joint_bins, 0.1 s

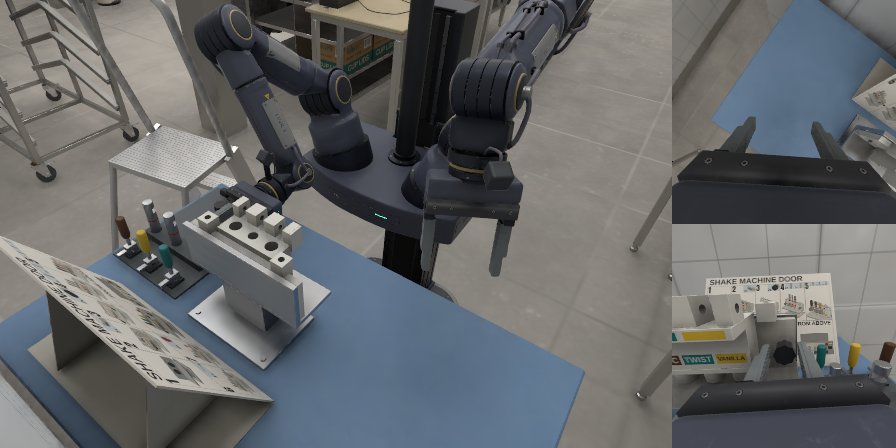R joints -7 52 16 124 -164 89 144, 556 -73 129, 100 0 0, 0 -100 5, 39. L joints -12 10 -18 83 -26 68 28, 496 367 266, 29 17 -94, 50 -86 0, 80. Torso joints 499. Base. Camera 942 491 710, -60 -45 -66, -60 80 0

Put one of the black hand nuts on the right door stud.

123 127 122 128 130 126 114 101 128 128 128 128 128 128 128 185 128 128 128 128
